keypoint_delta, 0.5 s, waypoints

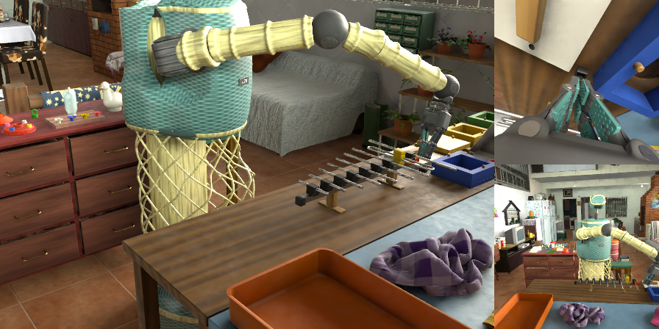R 602 638 1715, -29 90 -32, 73 -1 -68, 5. Base. Camera 706, 0 37 93, 100 0 0

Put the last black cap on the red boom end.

R497501483490499516491499505 B500500499
